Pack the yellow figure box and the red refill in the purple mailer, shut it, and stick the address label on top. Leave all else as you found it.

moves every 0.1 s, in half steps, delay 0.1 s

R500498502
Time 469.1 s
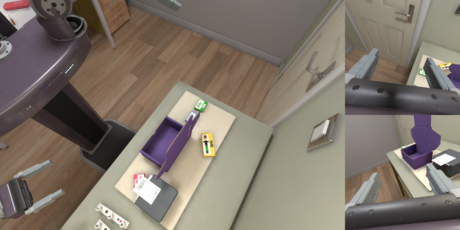C564 R409640267580519557558503419094e361562223 L508591410586548480473509404094e429504400

B502505498
L498498502 B508516492
B515530484
B520541479
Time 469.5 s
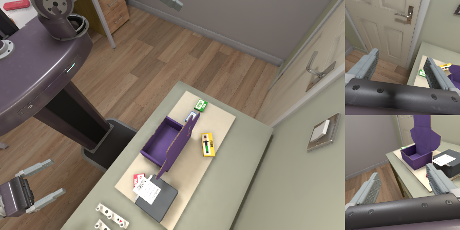C564 R410640269581518556557503418094e363562225 L511590409586547479472510405094e432504401

B522545477
L509504504 B521542479
B516532483
B508517491
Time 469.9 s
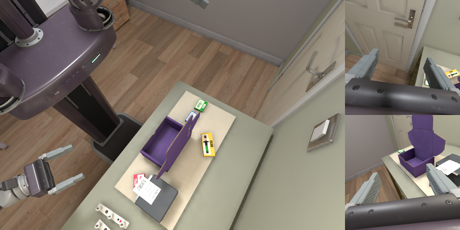C564 R424640280584520551551503414094e371562237 L534592414584548473465509407094e452505409

hold
R486500494
hold
hold
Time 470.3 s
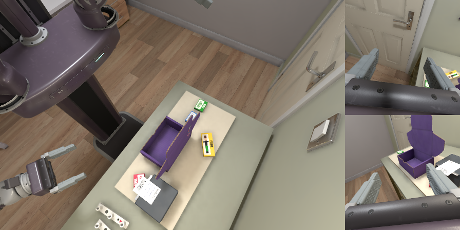C564 R423640279585518550550503414094e373562240 L534591412584547473465510407094e456504410

hold
hold
hold
hold
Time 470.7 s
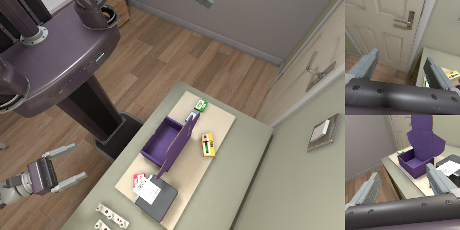C564 R425640280584519550550504414094e373562240 L536592413584548473465509407094e456504410

hold
R500500500500500500481 L500500500500502500464
R510510499497504503500 L504506492506508500500
R522526497492508509500 L508514479512516498500
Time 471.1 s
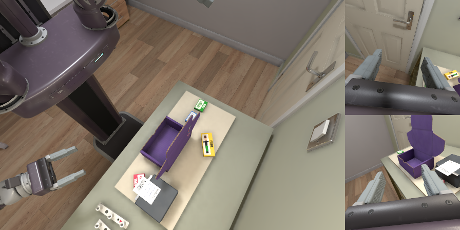C564 R425641280585520549550503413075e374562240 L536592412583548472462511408058e457505411

R539548490488512516500 L512526459520530498500
R552566484484516524500 L516536443529542499500
R558576478484518530500 L518540436535550498500
R561578475485520532500 L517542434534552494500
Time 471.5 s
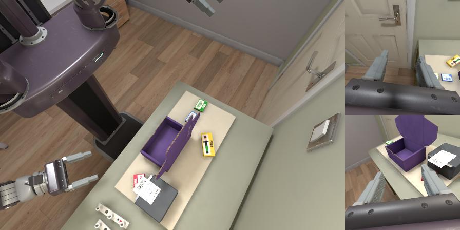C564 R433652277585534539541501409075e382565239 L538598403576553461443525422058e461507411

R561578473487520533500 L515544433532554490500
R560578471488520535500 L513544433532554488500
R558578471488520535500 L511544434531556486500
R552572473487518533500 L509544434529556485500
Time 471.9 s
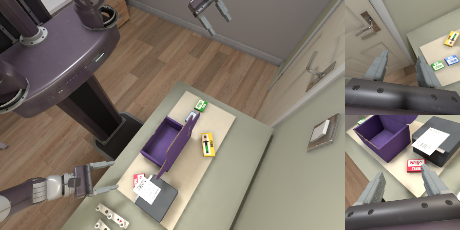C564 R449671270577560522527502404075e408570244 L542609386559560446420548464058e473514408

R540554479491514526500 L507542435526556482500
R527534487493510519500 L505542434523556480500
R513516494495506510500 L503542434521556479500
L501544437520558477500
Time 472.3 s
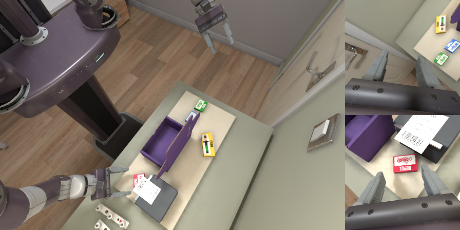C564 R456679267569570514520501402075e419571248 L544617374545563437420560503058e481520405

L499544437519558475500
L499546435518556476500
L499546435517556474500
L499546437517556474500
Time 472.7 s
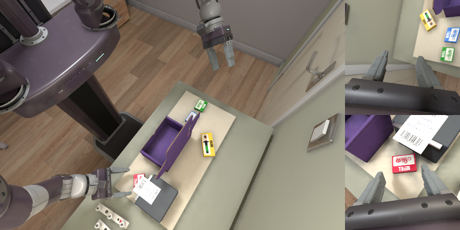C564 R456680267569571513519500402075e420571249 L545627360528566431441569542058e490529400

L498546440516554472500
L498548440516554472500
L498546438516554470500
L498546438518554469500
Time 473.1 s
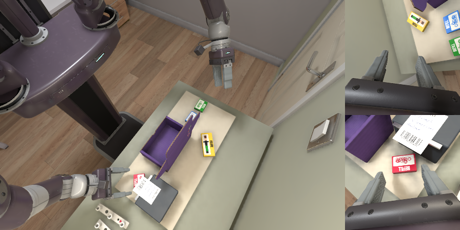C564 R456680267569571513519500402075e420571249 L545639345512571431484570569058e498541390

L498546440517554467500
L499546442517554466500
R498498501 L499546442517552466500
L499546442517552466500
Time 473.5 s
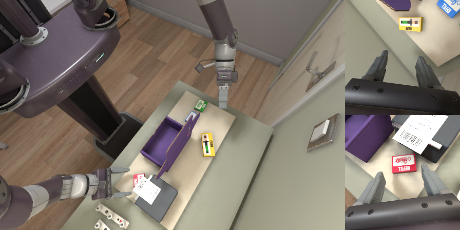C564 R456680267569571513519500402075e420571249 L545648333504577436525561575058e500548382

L497546442514552464500
L497546442514552464500
L495546445514552464500
L491548444512552463500
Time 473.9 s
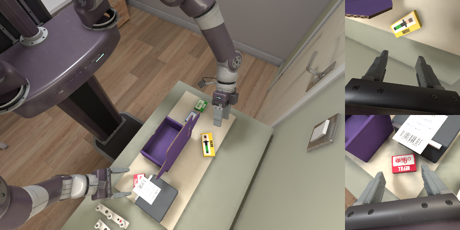C564 R456680267569571513519500402075e420571249 L544659321501583445566541563058e500558372

L490550447510552464500
L487550450510552465500
L483548453511552467500
L483546457509548468500
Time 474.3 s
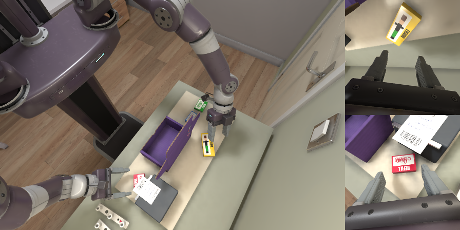C564 R456680267569571513519500402075e420571249 L542670309502587451593517533058e498569362

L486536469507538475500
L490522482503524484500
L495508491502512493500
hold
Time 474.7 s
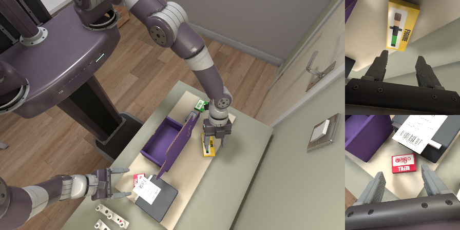C564 R456680267569571513519500402075e420571249 L540677303503589455600501509058e496577357

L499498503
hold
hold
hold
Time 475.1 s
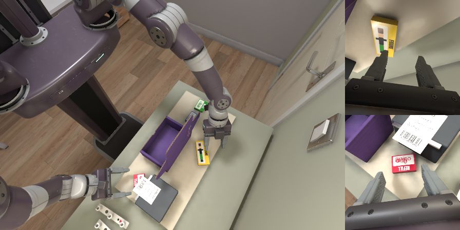C564 R456680267569571513519500402075e420571249 L540678303503589455600500508058e495578356

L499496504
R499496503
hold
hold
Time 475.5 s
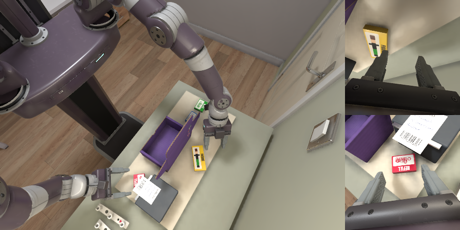C564 R456679267569571513519500402075e420571249 L540677303503589455600500508058e496577356

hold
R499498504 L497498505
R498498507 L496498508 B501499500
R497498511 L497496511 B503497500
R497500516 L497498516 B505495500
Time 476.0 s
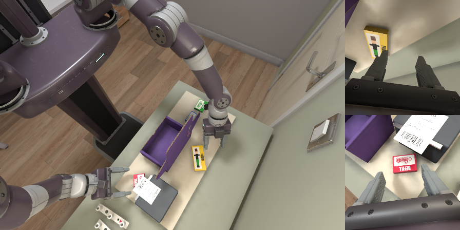C564 R455679268569571513519500402075e420571249 L540677303503589455600500508058e495577357

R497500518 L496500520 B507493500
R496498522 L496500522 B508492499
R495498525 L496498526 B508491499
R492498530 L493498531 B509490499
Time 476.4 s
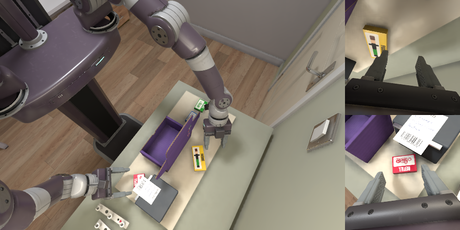C564 R456679267569571513519500402075e422571247 L540677303503589455600500508058e496576355

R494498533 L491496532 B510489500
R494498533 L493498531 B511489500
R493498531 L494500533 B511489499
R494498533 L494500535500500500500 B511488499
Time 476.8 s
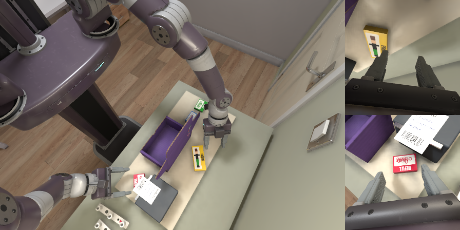C564 R455679268569571513519500402075e426573242 L540677303504589455600500508058e497573352

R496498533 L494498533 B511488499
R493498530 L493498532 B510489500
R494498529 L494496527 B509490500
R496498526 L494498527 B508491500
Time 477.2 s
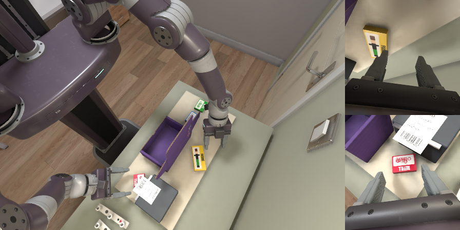C564 R455680267569571513518500402075e430575238 L540677303504589455600500508058e498572349

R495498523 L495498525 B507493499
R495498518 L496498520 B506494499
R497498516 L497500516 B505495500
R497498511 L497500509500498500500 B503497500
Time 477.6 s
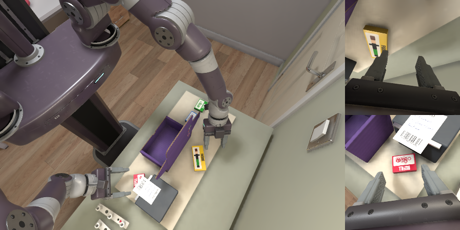C564 R455679267569571513518500402075e433577236 L540677303503589455600500508058e499570347

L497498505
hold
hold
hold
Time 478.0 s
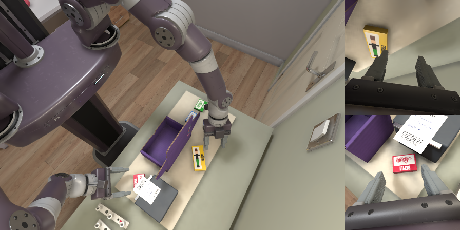C564 R455679268569571513518500402075e434577236 L539677303504589455600500509058e499570347

hold
L492500496506504505505
L486502490514508510500
L476504476524510516500
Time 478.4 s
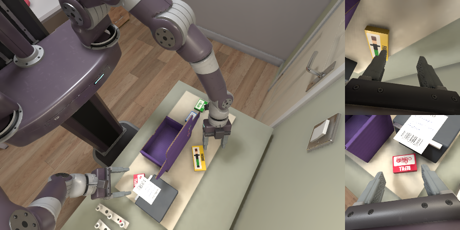C564 R455679268569571513518500402075e434577236 L539677303501590457600502507063e499570346

L466506465535512518500
L461506458545510511500
L461504456551504501500
L459500456550498493500
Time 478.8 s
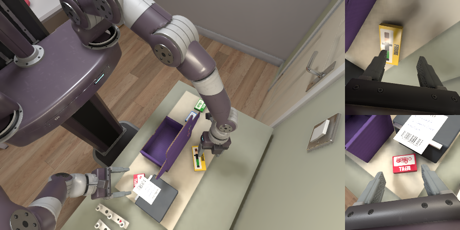C564 R455679267569571513518500402075e434577236 L531679294489599489599511502063e498572329

L460496460544494486500
L469496470533494485500
L480496483522496489500
L490498495
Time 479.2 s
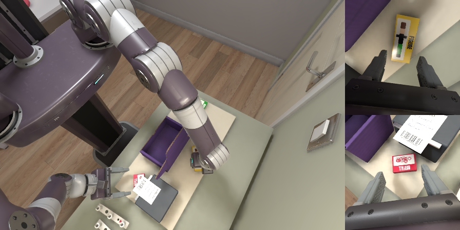C564 R455679267569571513518500402075e434577236 L525679287498599514600501507063e490577317

hold
L499498503500500500500
hold
hold
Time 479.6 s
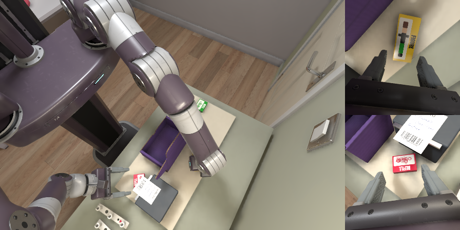C564 R455679267569571513518500402075e434577236 L524679286499599516600500507063e489577317

L499508504
L501518508
L500530513
L500538513
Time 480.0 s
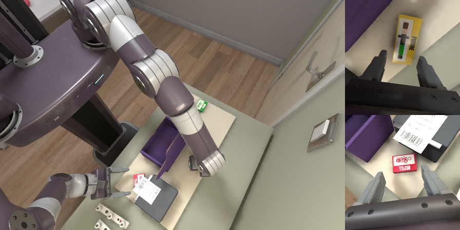C564 R455679267569571513518500402075e434577236 L524682287499599516600500507063e489579317

L499540511
L501532508
L498522507
L499514504
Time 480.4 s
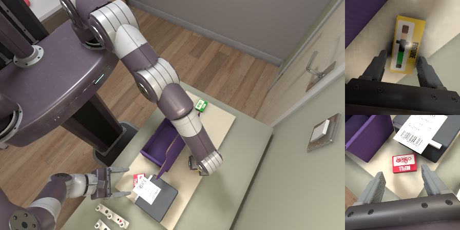C564 R455679267569571513518500402075e434577236 L525689289499599516600500507063e489586318

hold
hold
hold
L499500503500500500497
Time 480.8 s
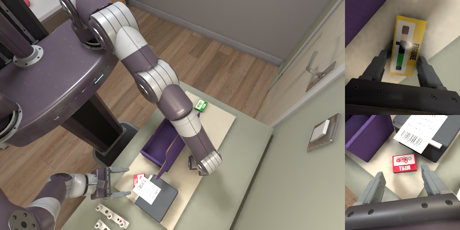C564 R455679267569571513518500402075e434577236 L524691289499599516600500507063e489588318

hold
L501500502499500498497
hold
L501500502500500500497
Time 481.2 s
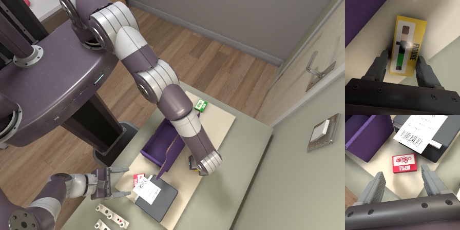C564 R455679267569571513518500402075e434577236 L524691289499599515600500507057e489588318

hold
L501500502499500498497
hold
L499500503500500500497
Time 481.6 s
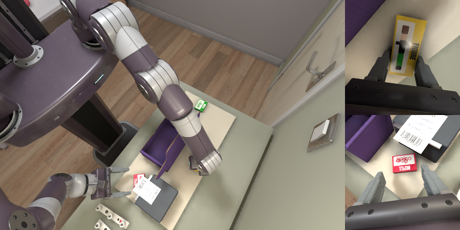C564 R455679267569571513518500402075e434577236 L525691289499599515600500507052e489588318

hold
L499500504500500500497
hold
L499500503
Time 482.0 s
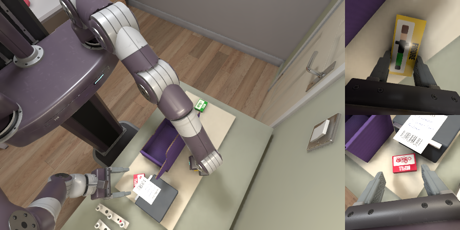C564 R455679267569571513518500402075e434577236 L525691289498599515600501507047e490588318

L499490503
L500478500
L501458497499500498500e507456489
L502442499
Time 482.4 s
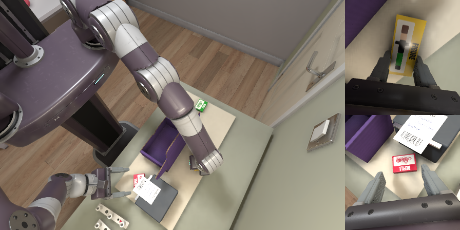C564 R455679267569571513518500402075e434577236 L525688289499599515600500507047e490586318

L512428511499502496500
L521424527498504492500
L532418542497506490500
L536416554497508490500
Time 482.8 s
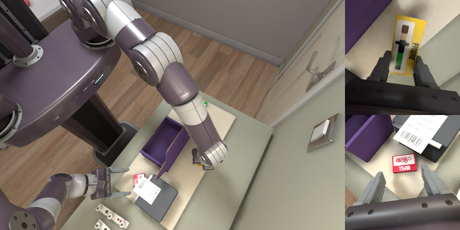C564 R455679267569571513518500402075e434577236 L528673292503599513600496505047e491569318

L532416561497510490500
L525418566497510490500
L515420569499508490500
L504420572499508492500
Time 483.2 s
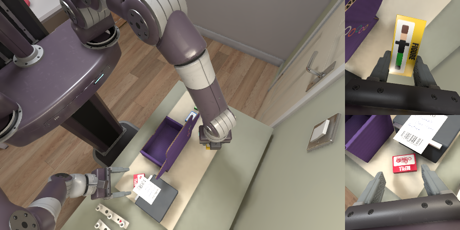C564 R455679267569571513518500402075e433577236 L535654306513599509599487497047e492544329

L493424576503510495500
L483430579503510497500
L470438579506510500500
L454448573509512503500
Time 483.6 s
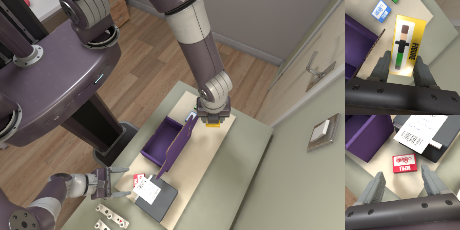C564 R455679267569571513518500402075e434577236 L532640320516598509598484491047e488531338

L438468562511514509500
L423486548512516511500
L411510524511518513500
L406530502507520515500
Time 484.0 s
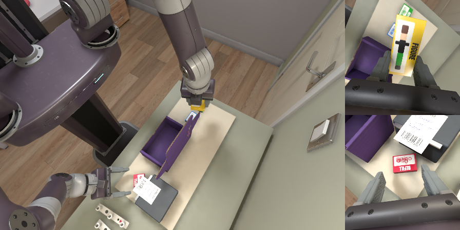C564 R455679268569571513518500402075e434577236 L519635331512598514597491479047e481520345

L411548484504522513500
L419558471501522510500
L428566460501522508500
L438570450500520506500
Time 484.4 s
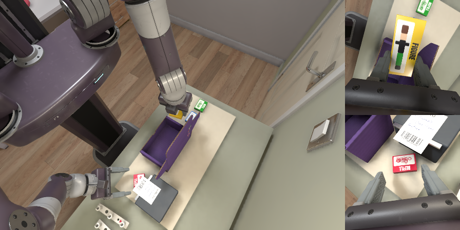C564 R455679267569571513518500402075e434577236 L501645326507599515593499464047e477523338

L450572442497520503500
L460574439496520501500
L466574439498518501500
L472568444500514500500
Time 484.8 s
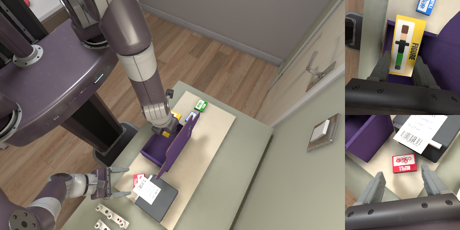C564 R455679267569571513518500402075e434577236 L491661314507599514587501451047e474536326

L480552458497510499500
L487534473497506499500
L494516487
L497504497498502501500
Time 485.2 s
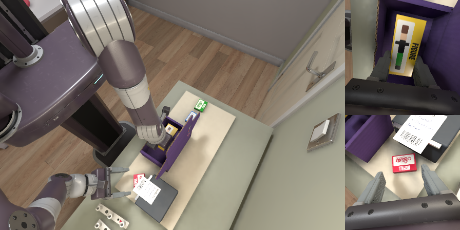C564 R455679267569571513518500402075e434577236 L487671306509599514584500445047e471547317

hold
hold
R505504503500502500500 L501508502
R511510503500504500500 L501520502
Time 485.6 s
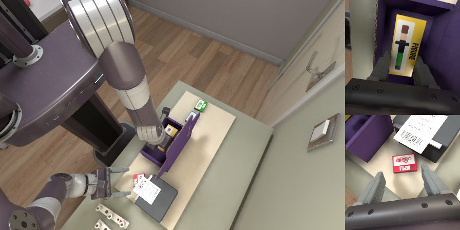C564 R455680267569571513518500402075e434577236 L487671306508599513583500445047e471548317

R521516502500506500500 L503534503
R528522502500508500500 L504548505
R527524504 L502554508
R523522505498504501500 L502554506
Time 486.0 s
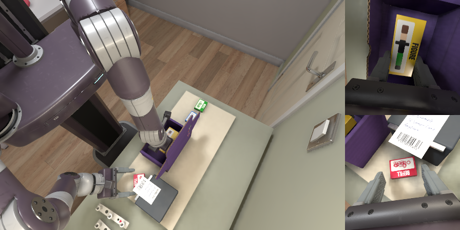C564 R460684268570571510514500401075e439580240 L488680306508599513583501445047e473554316

R518518505 L501544504
R513512502 L501532504
R507506502 L501520502
R503502501 L499510503
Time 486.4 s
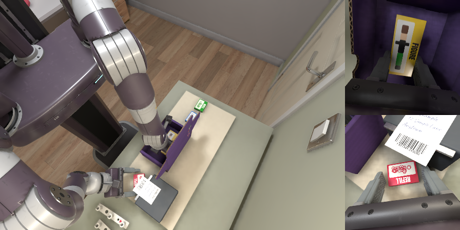C564 R464687268570571508512500401075e443583245 L489689307508599513583500445047e474565315

L499504503
hold
L501500502
hold
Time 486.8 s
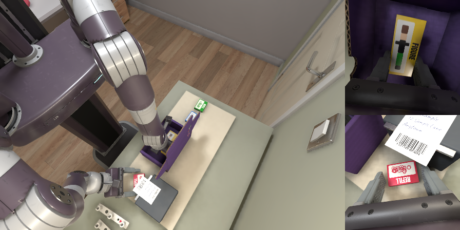C564 R464687268570571508512499401075e443583246 L488690307508599513583500445047e474565315

R503502501502500499497 L501500502500500500511
R503502501501500504500
R503502501499498511500
R503504501498498521496
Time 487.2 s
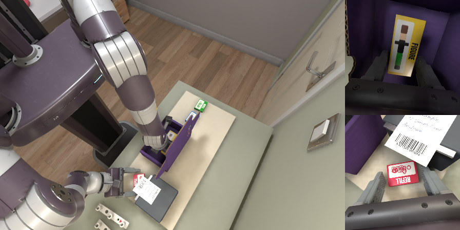C564 R464687268569572508512499401075e444583246 L488690307508599513583501445058e474565315

R503504503498498526500
R501504504497500522497
R501502504499500515500
R499502504501498508497 L501498502
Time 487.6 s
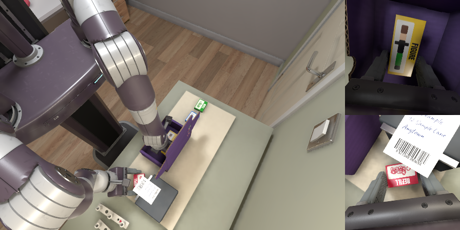C564 R465688268556583506512499401067e449576252 L488690307508599513583501445058e474565315

L501494502
R499500504502500499497 L498480501499500498500
R499500504502500499500 L497464499
R499500504502500499497 L497438497
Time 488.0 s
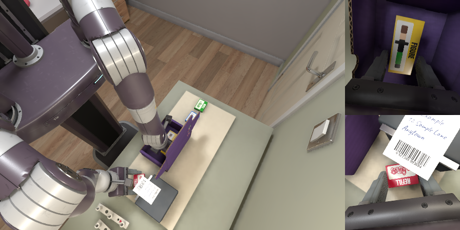C564 R465688268554584506512499401062e451574253 L488687307509599513583500445058e474564315

L497416497496500501500
L497404497487500500500
L497400499477498501500
L498396501465496501500
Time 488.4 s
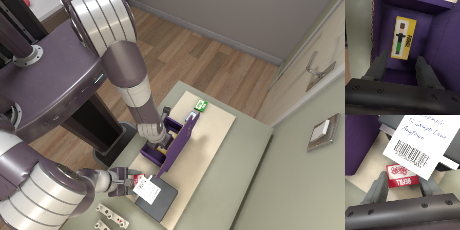C564 R465688268554584506512500401059e450574253 L488669305509599506583496445058e472548318

L501396504456494499500
L502398508455494496500
L504398507455494496500
L509400503456492495500
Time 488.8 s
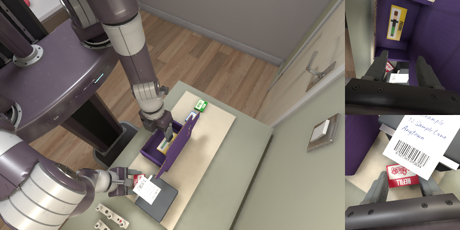C564 R465688268554584506512499401059e450574253 L489645306512595472585475454058e469523337

R497500503 L516402499456492495500
R492496502 L531406492458494499500
R484488503501498502500 L546412485461496502500
R475472500 L562428476466500505500
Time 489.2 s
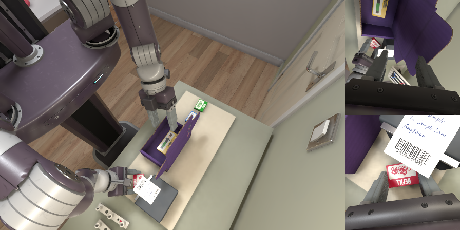C564 R464687268554584507512500401059e450573252 L495625304516582445587462468058e468511350

R464460499500500500497 L575444472473504508500
R460450506497504503496 L584466475481510512500
R464444518494508508509 L588488480488514516500
R479440528488510508497 L585508490494518521500
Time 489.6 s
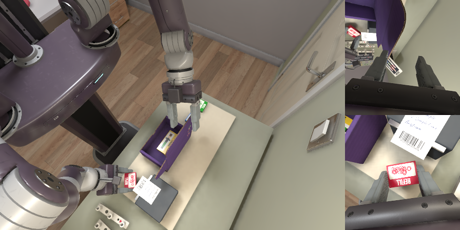C564 R457679269552585504511499401058e447568249 L510617299507575434588464469058e477511352

R497440530482512508509 L580524495497520524500
R521446527477512505500 L574540502500520527500
R541454525476514503500 L568550504505520528500
R555464529481518500500 L566556502506518525500
